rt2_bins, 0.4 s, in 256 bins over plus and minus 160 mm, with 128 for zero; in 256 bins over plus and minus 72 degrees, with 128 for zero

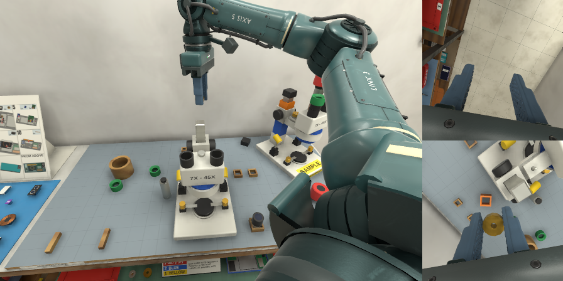R 468 -357 1112, -7 2 -100, -52 85 5, 25. L 342 272 996, 1 0 -100, -87 50 -1, 47. Base. Head -42 38. Camera 94 -58 1331, 59 -53 -61, -67 -75 0

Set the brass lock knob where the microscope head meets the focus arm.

0 112 142 132 125 122 180 218 128 128 128 128 128 128 146 128 128 128 128 128
